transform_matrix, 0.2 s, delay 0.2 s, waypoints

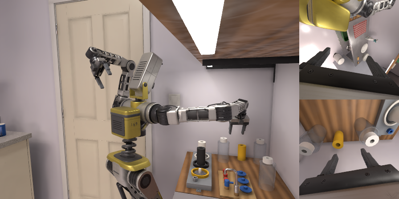R 523 -414 198, 25 24 -94, -68 73 1, 70. L -171 33 558, 2 -64 -76, -1 -76 64, 110. Base. Camera -757 -964 586, 67 73 -12, 73 -68 -2
right matrix: -0.692 -0.679 0.245 0.523 -0.636 0.734 0.237 -0.414 -0.341 0.009 -0.940 0.198; gripper: 0.070
left matrix: 1.000 -0.014 0.022 -0.171 0.004 -0.765 -0.644 0.033 0.025 0.644 -0.765 0.558; gripper: 0.110
base: 0.000 0.000 0.000

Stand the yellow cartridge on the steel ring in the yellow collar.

right matrix: -0.782 -0.553 0.288 0.560 -0.518 0.833 0.194 -0.428 -0.348 0.003 -0.938 0.173
left matrix: 1.000 -0.014 0.021 -0.170 0.003 -0.765 -0.644 0.034 0.025 0.644 -0.765 0.559
